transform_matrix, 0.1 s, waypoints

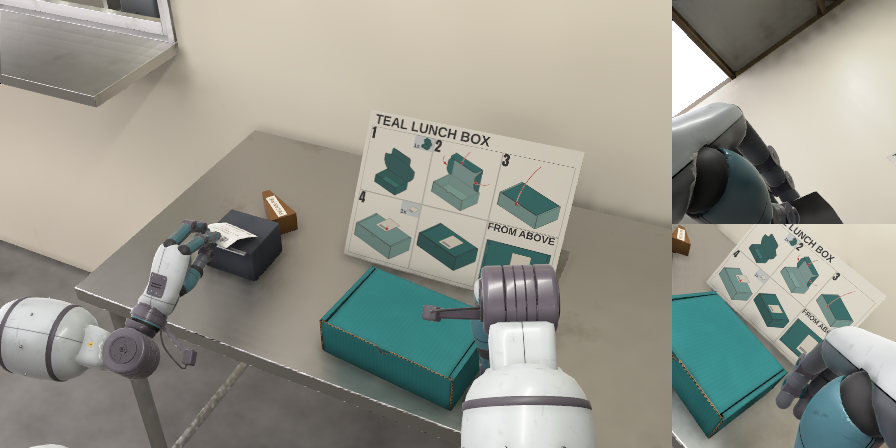R 619 -544 191, 4 1 -100, 98 20 4, 50, tips 21 23 153, 30 93 154, 6 93 155. L 777 18 131, 99 -9 -10, -10 0 -99, 0, tips 22 -49 152, 30 -64 154, 6 -67 154. Base. Camera -169 -669 1023, 73 33 -61, 38 -93 -5
right matrix: -0.198 0.980 0.037 0.619 0.980 0.197 0.010 -0.544 0.003 0.038 -0.999 0.191; gripper: 0.050; thumb: 0.021 0.023 0.153; index: 0.030 0.093 0.154; middle: 0.006 0.093 0.155
left matrix: -0.092 -0.102 0.990 0.777 -0.996 0.004 -0.092 0.018 0.006 -0.995 -0.102 0.131; gripper: 0.000; thumb: 0.022 -0.049 0.152; index: 0.030 -0.064 0.154; middle: 0.006 -0.067 0.154
base: 0.000 0.000 0.000

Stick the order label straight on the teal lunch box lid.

right matrix: -0.207 0.978 0.031 0.621 0.978 0.206 0.024 -0.544 0.017 0.035 -0.999 0.190; index: 0.030 0.092 0.154; middle: 0.006 0.094 0.155
left matrix: -0.091 -0.117 0.989 0.762 -0.996 0.003 -0.091 -0.098 0.008 -0.993 -0.117 0.153; thumb: 0.023 -0.057 0.150; index: 0.030 -0.058 0.152; middle: 0.006 -0.065 0.153
base: 0.001 0.000 0.000
